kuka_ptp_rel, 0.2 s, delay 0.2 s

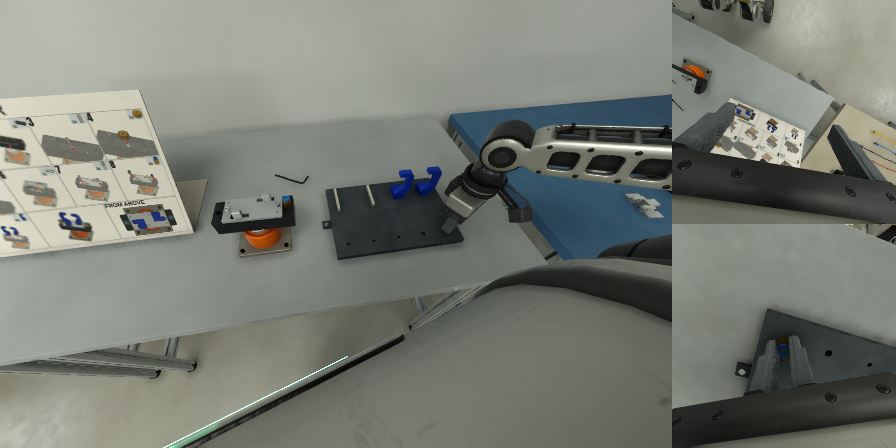R joints 107 96 -129 126 75 -74 16, 279 -390 38, -1 0 -100, -28 96 0, 13. L joints 2 142 16 78 141 -111 5, 325 393 495, 0 0 -100, 0 100 0, 110. Torso joints 456. Base. Head -23 54. Camera 107 -28 459, 54 -23 -81, -39 -92 0

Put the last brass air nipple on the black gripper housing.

R: PTP_REL {A1 1.60, A2 0.32, A3 4.00, A4 2.01, A5 2.91, A6 -5.02, A7 -1.23}
R: GRIP(0.0)
